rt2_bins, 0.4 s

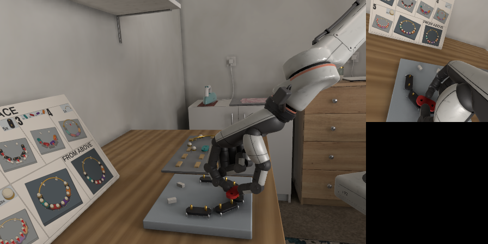R 623 119 51, 15 18 -97, 67 -74 -3, 7, tips 25 45 155, 25 84 157, 9 63 89, -15 60 80, -31 59 72. Base. Camera 812 626 334, -17 -96 -22, -98 18 -6

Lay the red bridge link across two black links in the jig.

0 128 127 125 131 128 128 255 128 128 128 128 128 128 128 128 128 128 128 128 128 128 128 128 128 128
